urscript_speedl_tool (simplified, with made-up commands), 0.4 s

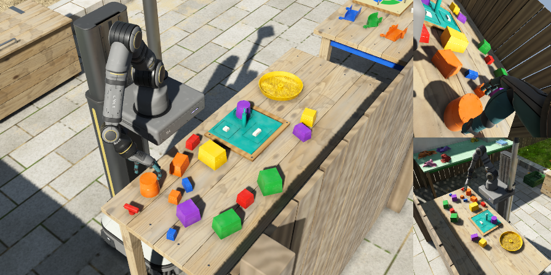R -226 1245 1123, 0 100 0, 96 0 -27, 72, tips 13 -3 104, 18 81 105, 3 81 105. Base. Camera 1335, -1 69 72, 100 2 0

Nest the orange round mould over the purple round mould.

speedl(in_tool([0.000, -0.001, 0.057, 0.00, 0.00, 0.00]), a=5)
rq_move(40)
set_thumb([0.000, 0.007, 0.000])
set_index([0.000, -0.008, 0.000])
set_middle([0.000, -0.010, 0.000])
set_base([0.000, 0.000, 0.000])
